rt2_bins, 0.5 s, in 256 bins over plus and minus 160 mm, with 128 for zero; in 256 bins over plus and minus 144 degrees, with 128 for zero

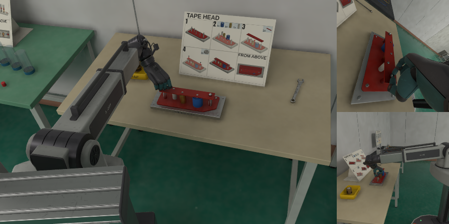R 600 -238 79, 0 0 -100, -71 -70 0, 0, tips 15 36 105, 19 58 104, 7 32 70, -8 28 64, -17 31 56. Base. Camera -508 -346 1058, 70 6 -71, -1 -100 -10

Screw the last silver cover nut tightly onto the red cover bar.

0 128 128 128 128 128 127 255 128 128 128 128 128 128 128 128 128 128 128 128 128 128 128 128 128 128
